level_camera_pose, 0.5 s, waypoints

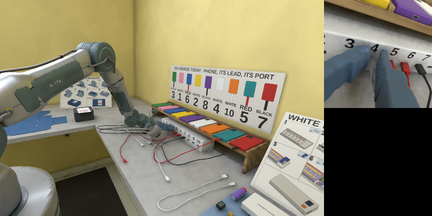R 73 384 873, 91 34 24, 30 -11 -95, 13. Base. Camera 426, 1 28 96, 100 -4 0
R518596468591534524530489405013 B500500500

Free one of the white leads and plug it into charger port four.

R517595467591533525530489405028
